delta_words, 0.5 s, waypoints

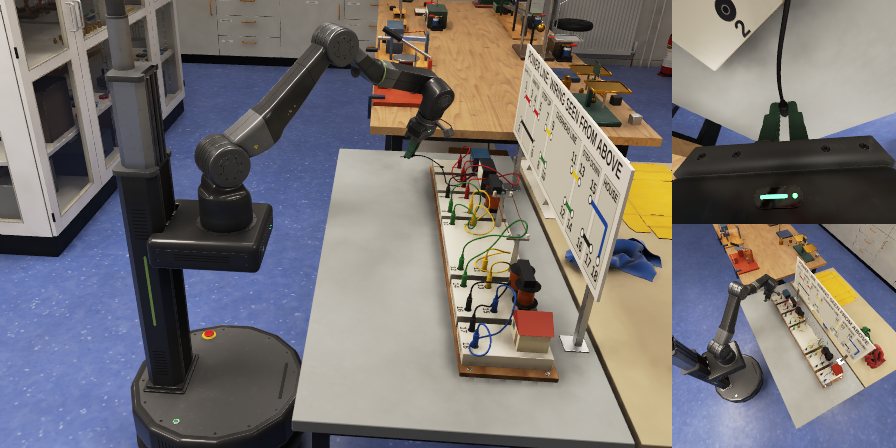R 251 780 1876, -29 93 21, -60 0 -80, 10. Base. Camera 854, 1 49 87, 100 -2 0

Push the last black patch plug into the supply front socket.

R right 18 up 64 near 3 tipnear 16 ccw 4 tipright 29 close 10 B500500500
